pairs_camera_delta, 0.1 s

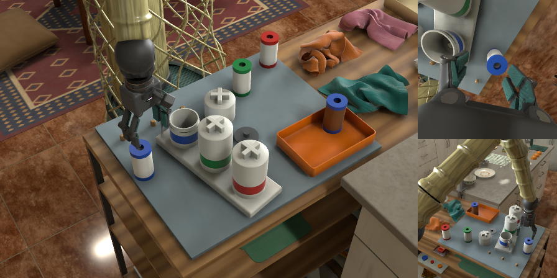R -149 -25 1355, 2 67 75, -71 53 -46, 80. Camera 1940, -2 -67 -74

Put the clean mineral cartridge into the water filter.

position x=-15 y=+16 z=-5 rotation rx=-0.3 ry=-0.1 rz=+0.1
